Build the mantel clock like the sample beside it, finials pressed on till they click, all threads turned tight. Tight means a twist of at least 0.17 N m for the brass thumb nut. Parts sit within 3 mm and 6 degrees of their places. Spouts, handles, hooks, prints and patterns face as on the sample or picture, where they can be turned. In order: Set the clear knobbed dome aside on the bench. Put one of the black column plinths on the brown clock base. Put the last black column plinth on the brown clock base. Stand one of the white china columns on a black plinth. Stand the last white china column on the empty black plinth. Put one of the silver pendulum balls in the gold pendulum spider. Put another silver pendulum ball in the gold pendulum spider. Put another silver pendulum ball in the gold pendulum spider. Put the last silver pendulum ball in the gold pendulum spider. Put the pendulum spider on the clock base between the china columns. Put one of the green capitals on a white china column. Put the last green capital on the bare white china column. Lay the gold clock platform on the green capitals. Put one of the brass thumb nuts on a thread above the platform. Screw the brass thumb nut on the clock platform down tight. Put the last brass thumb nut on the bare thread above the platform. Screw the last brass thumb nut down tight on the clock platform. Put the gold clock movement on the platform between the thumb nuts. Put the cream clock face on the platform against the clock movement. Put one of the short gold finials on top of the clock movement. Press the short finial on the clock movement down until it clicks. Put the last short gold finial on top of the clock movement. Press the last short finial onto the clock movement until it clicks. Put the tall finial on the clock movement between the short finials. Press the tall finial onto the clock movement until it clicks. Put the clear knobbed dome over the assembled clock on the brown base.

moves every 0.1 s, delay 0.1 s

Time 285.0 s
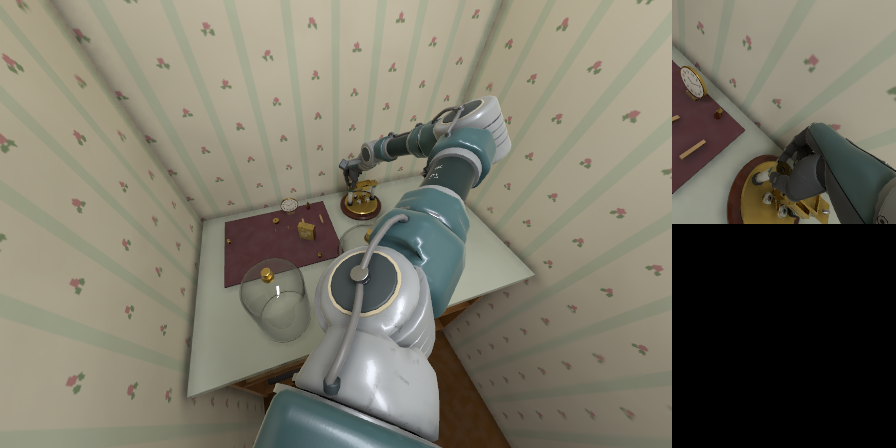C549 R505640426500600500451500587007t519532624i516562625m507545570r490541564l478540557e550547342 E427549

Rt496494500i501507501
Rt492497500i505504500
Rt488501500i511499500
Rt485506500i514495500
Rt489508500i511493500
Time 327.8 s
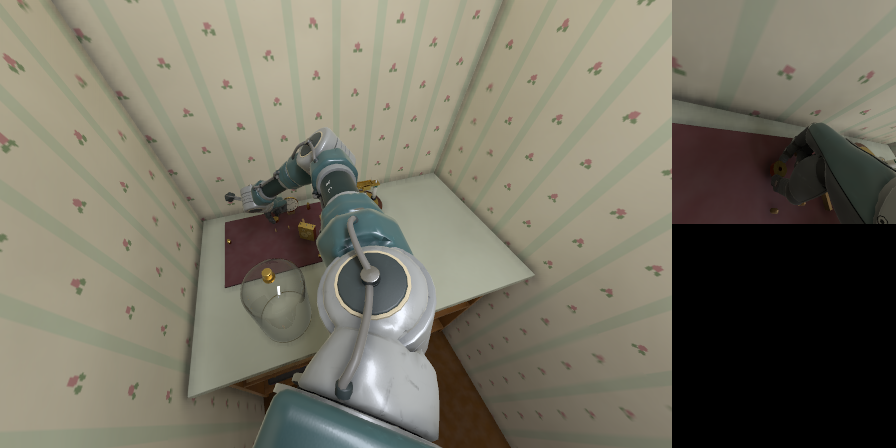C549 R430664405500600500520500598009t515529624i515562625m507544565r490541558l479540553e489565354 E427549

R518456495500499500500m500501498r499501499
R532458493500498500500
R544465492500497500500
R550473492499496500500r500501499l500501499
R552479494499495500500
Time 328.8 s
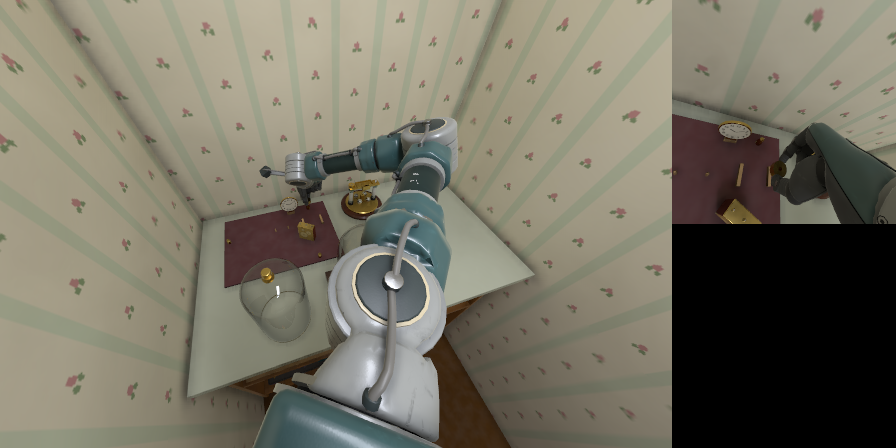C549 R469635403500600500508500600009t515529624i515562625m507545563r490542556l478542551e541558348 E427549

R554492513500493500500
R553493516500494500500
R552494520500494500500
R551495523500494500500e518497484
R549496527501494500500e512499489
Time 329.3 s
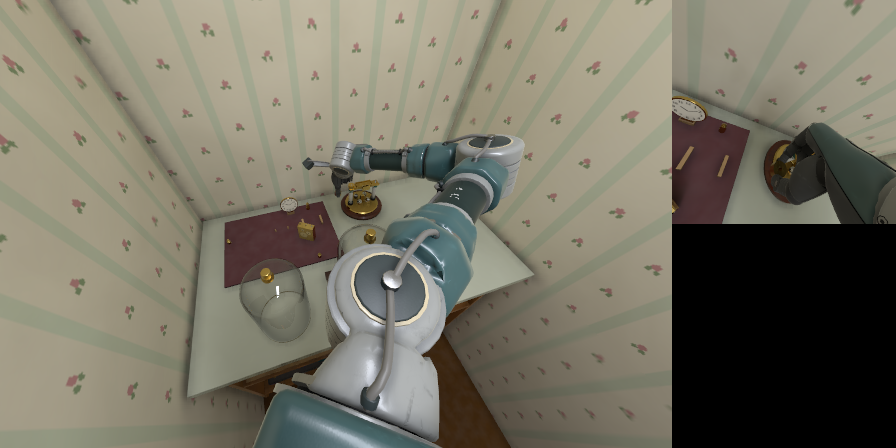C549 R496632411501600499496501600009t515529624i515562625m507545563r490542556l478542551e560558335 E427549

R548497529500494500500e506500494
R546497532500495500500e499501501
R543498532501496500500e495503505
R537500531501497500500
R531500527
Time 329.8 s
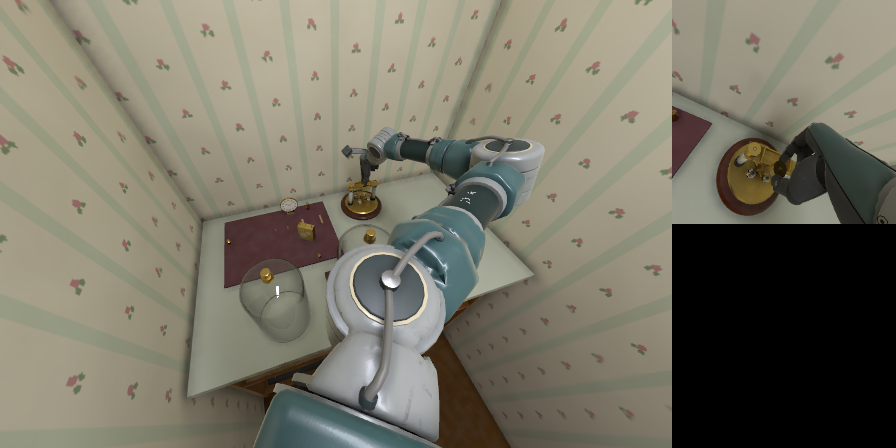C549 R520631426500600499487501599009t515529624i515562625m507545563r490542556l478542551e563558331 E427549

R522499520
R515499512
R506499505
hold
hold
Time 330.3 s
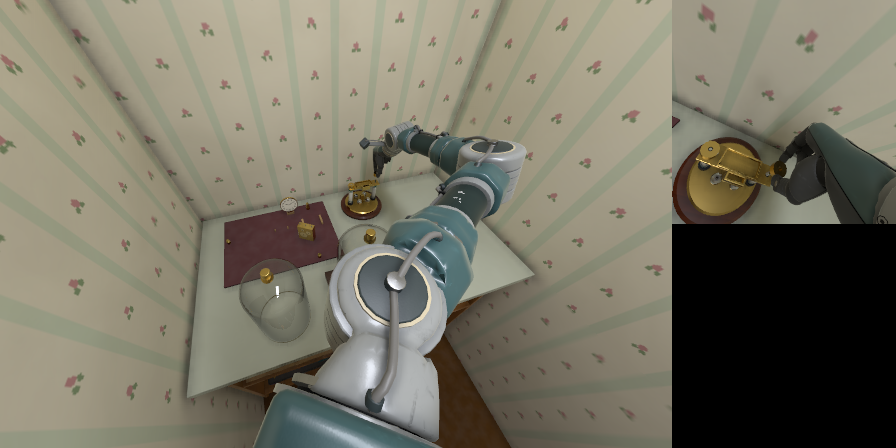C549 R532631436500600499485501599009t515529624i515562625m507545563r490542556l478542551e559560334 E427549

R499499498
hold
hold
R498499498
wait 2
R498499498500499500500
hold
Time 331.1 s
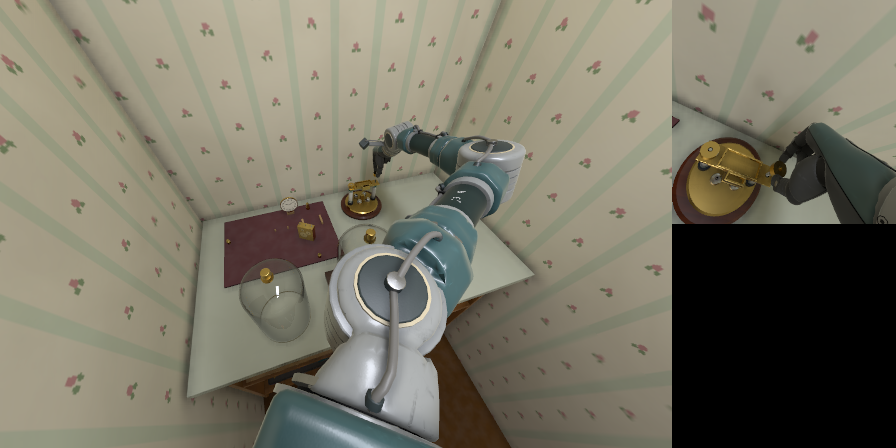C549 R531631436501600499485501599009t515529624i515562625m507545563r490542556l478542551e559560334 E427549

R499500498
R500502498500500499500
R500504498
R499505498499500499500
R499505498
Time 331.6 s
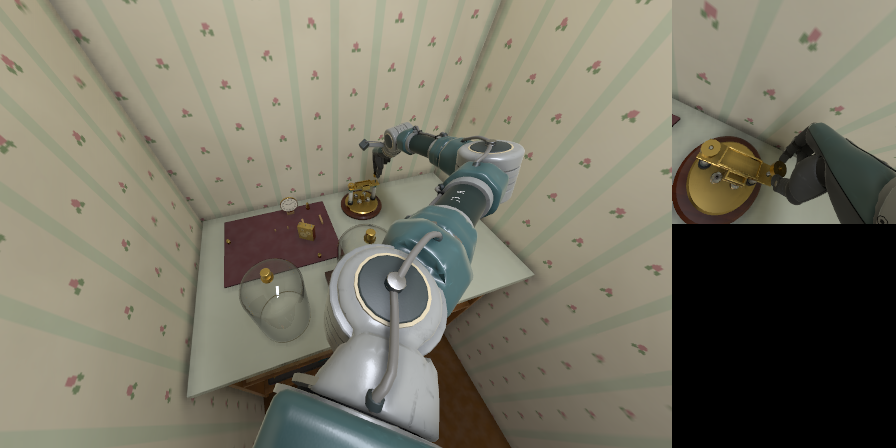C549 R531632436501600499485501599009t515529624i515562625m507545563r490542556l478542551e559560335 E427549

R499505498
R499506498
R498505498
R498505498
R499505498
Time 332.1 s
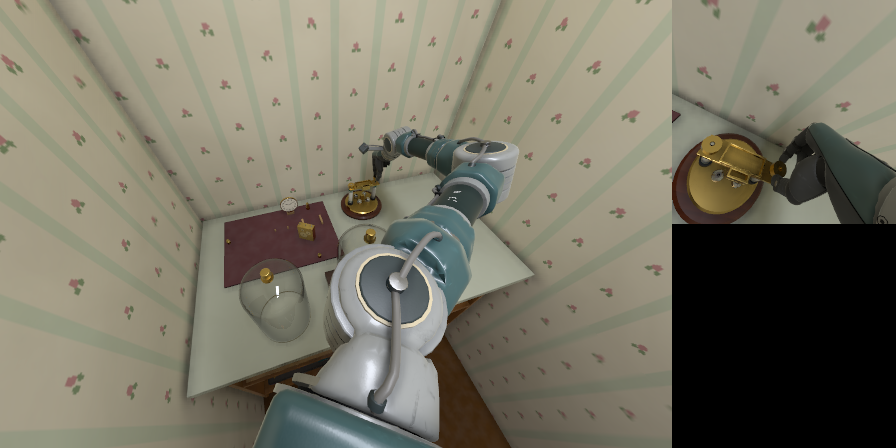C549 R531635436502600498485502599009t515529624i515562625m507545563r490542556l478542551e558561335 E427549

R499505498
R499505499
R499505498
R499505498
R499506498
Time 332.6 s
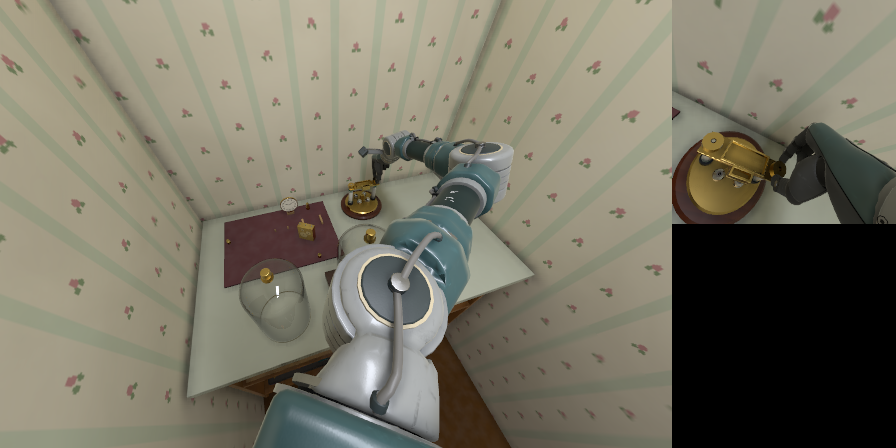C549 R532638436502600498485502599009t515529624i515562625m507545563r490542556l478542551e557562336 E427549

R499499499
hold
hold
Rt503518495i502487496r500501500
R498500498
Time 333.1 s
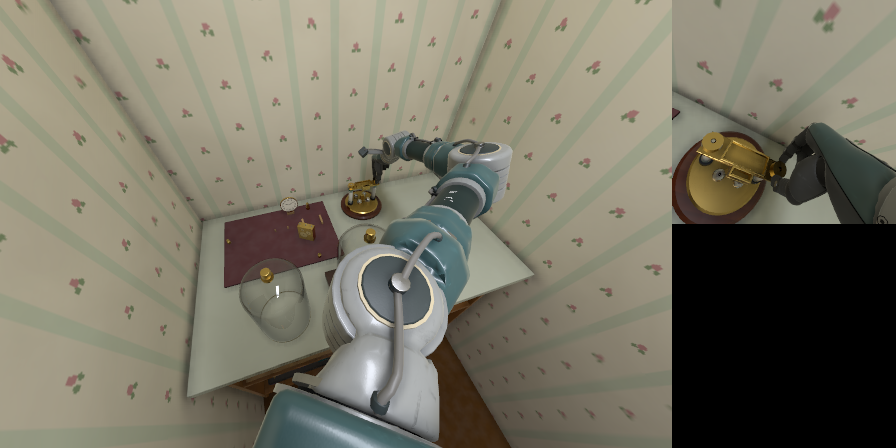C549 R532638436502600498485502599009t515529624i515562625m507545563r490542556l478542551e557562337 E427549

hold
Rt502519495i503482494
Rt501508498i502493498m500500501r500499501l500500501
Rt500495500i500504500m500500502r500499502l500499502
Rt498495500i502505500m500500503r500499503
Rt493498500i506503500m500500503l501499502
Rt488503500i512498500m500500503r500500502
Rt487507500i513494500l501500501
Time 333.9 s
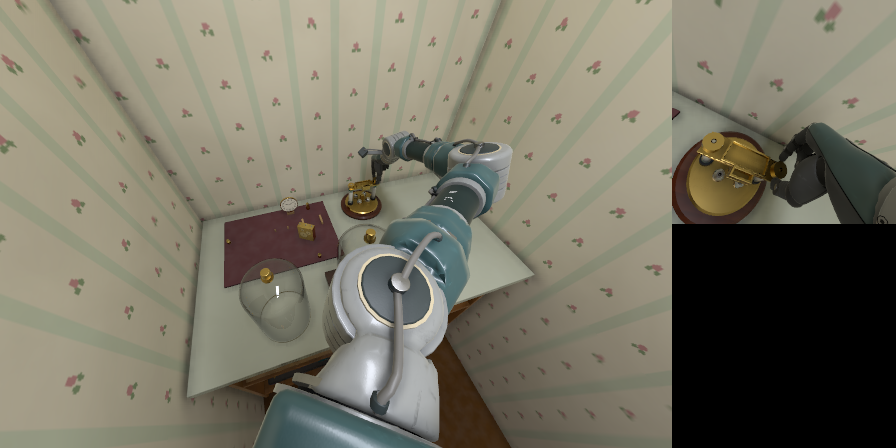C549 R531638436502600498485502599015t513525624i518566625m507544566r490542559l478541553e557562336 E427549

Rt491508500i508493500r500500501l500500501
Rt501511499i500490498m500500501r500500501l500500501
Rt510515498i493485495r500500501l500500501
Rt514517497i491482494m500500501r500500501
Rt515512499i492485495
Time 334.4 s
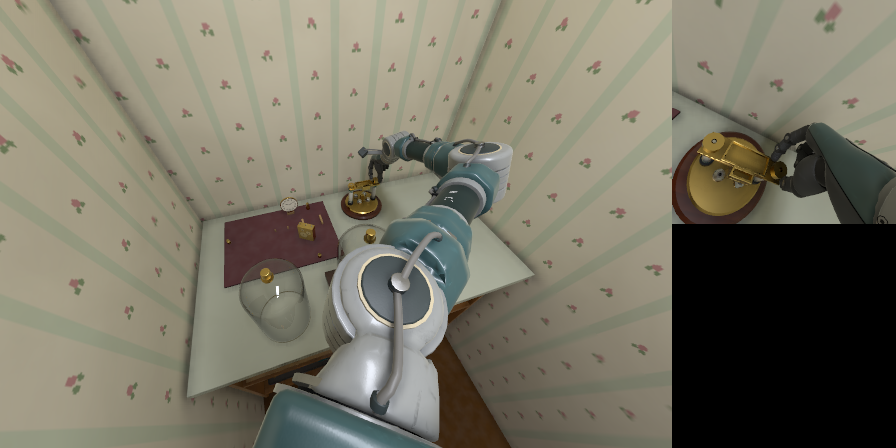C549 R531638436502600498485502599003t502533624i530559625m507544568r490542560l478540554e557562336 E427549

Rt515511498l500500501
Rt515512497i494487494m500500501r500500501
Rt514514495i494487493
Rt514515495i494486493
Rt514517494
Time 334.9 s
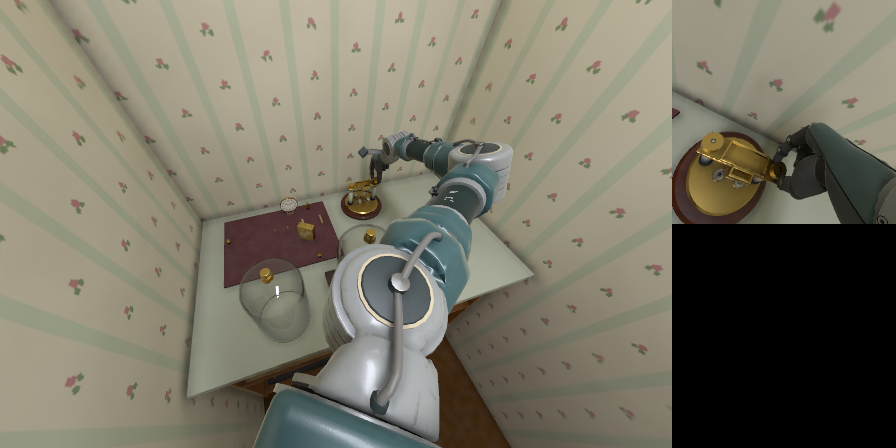C549 R531638436502600498485502599005t506531625i525558625m507544569r490542562l478540555e557562336 E427549

Ri496485493
Rt512519493
hold
Rt503500499i498502500
Rt502497500i500505500
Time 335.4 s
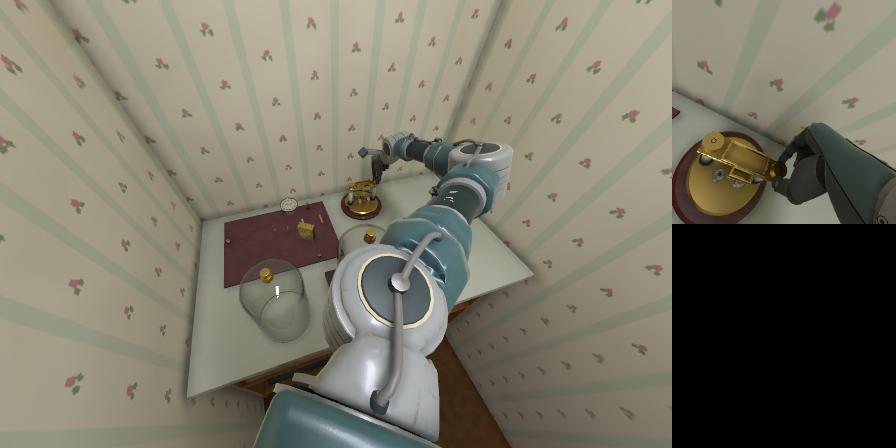C549 R531638436502600498484502599010t514528625i516561625m507544569r490542562l478541556e557562336 E427549

Rt500496500
Rt496498500i505502500
Rt490501500i510499500
Rt486506500i513495500
Rt488507500i511494500
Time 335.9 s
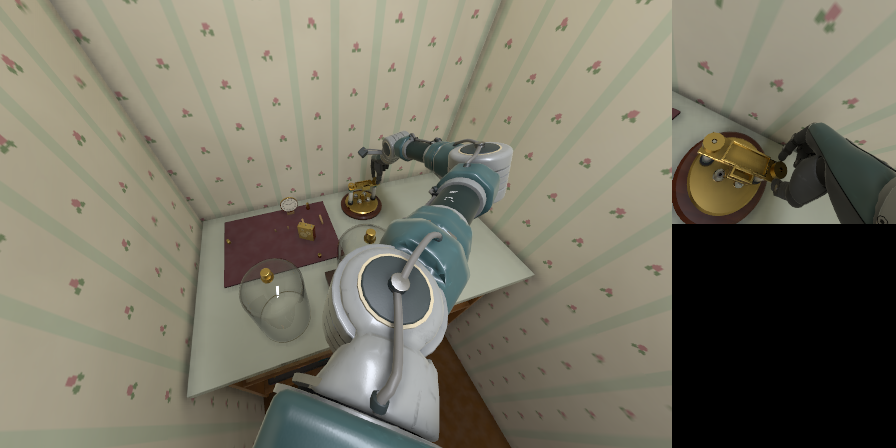C549 R531638436502600498485502599015t511525624i521566625m507544569r490542562l478541556e557562336 E427549

Rt496510500i503491499
Rt507513499i496487497
Rt513517497i491483494
Rt516512498i492485495
hold
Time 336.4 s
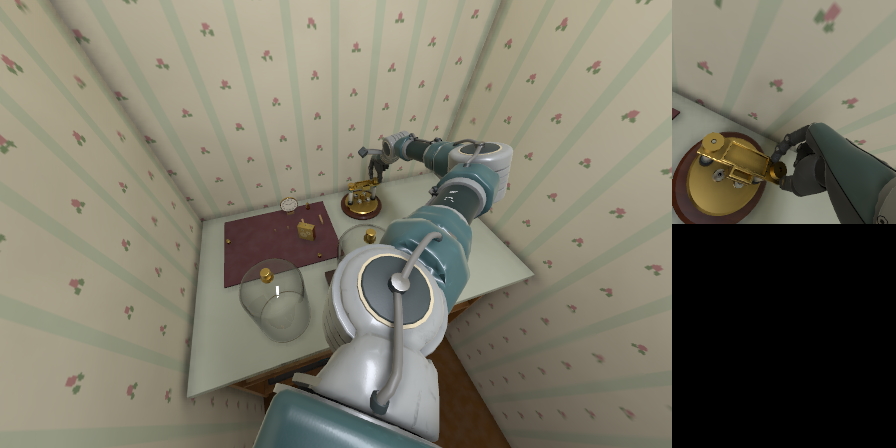C549 R532638436502600498485502599001t503534625i528556624m507544569r490542562l478541556e557562336 E427549

Rt515512497i494487494
hold
Rt515515495i494486493
Ri494486493
Rt515517494
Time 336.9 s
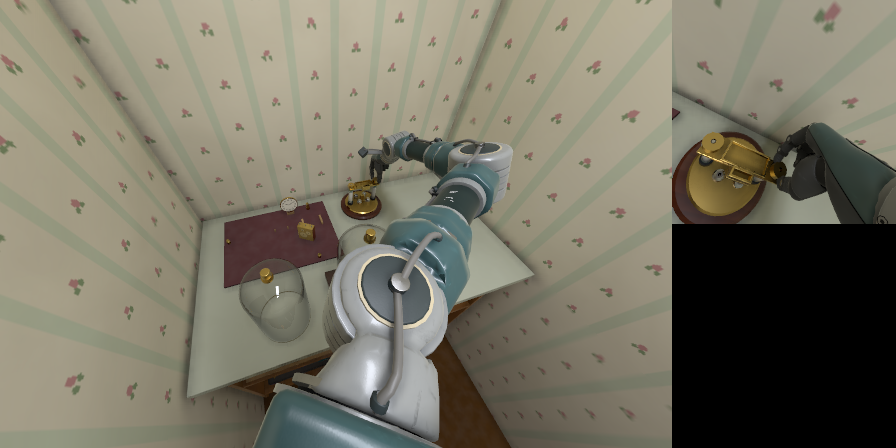C549 R531638436502600499484502599005t506531625i524558625m507544569r490542562l478541556e557562336 E427549

Rt513519494
Rt512520494i499483494
Rt504501499i497501500
Rt503498499i497504500
Rt502497499i499505499
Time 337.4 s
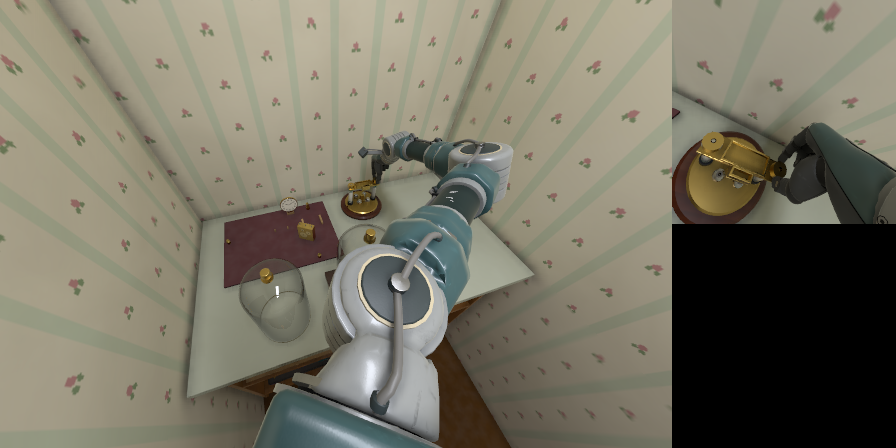C549 R531638436502600499485502599011t513527625i516562625m507544569r490542562l478541556e557562336 E427549

Rt499498500i503503500
Rt492500500i508500500
Rt487504500i512496500
Rt487507500i512493500
Rt493508500i506492500
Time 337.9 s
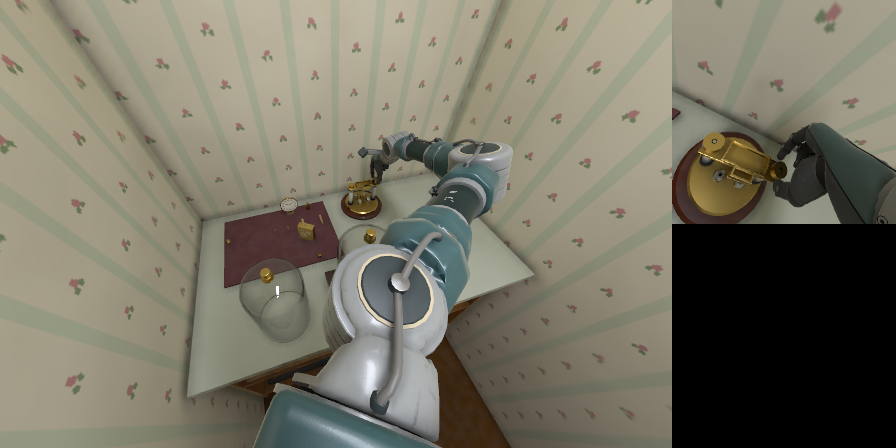C549 R531638436502600498485502599014t507526624i523565625m507544569r490542562l478541556e557562336 E427549

Rt503512499i499489498
Rt511516498i493484495
Rt514517497i491482493
Rt515512498i492485494
Rt515512497
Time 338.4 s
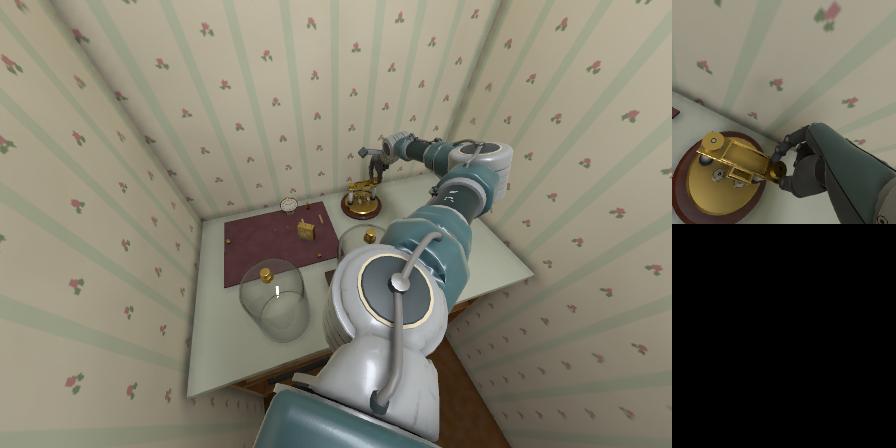C549 R531638436502600498485502599002t503533625i528556625m507544569r490542562l478541556e557562336 E427549

Rt515513497i494487494
Rt515514496i494486493
Rt514516495i493486493
Rt514517494
Rt514518494
